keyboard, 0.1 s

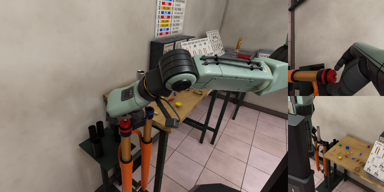R -51 315 405, -2 86 50, -100 1 -5, 24, tips 19 27 149, 20 87 150, 8 52 88, -13 48 79. Base. Camera 622, 2 48 88, 100 -3 0

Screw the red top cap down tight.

> q5 x1
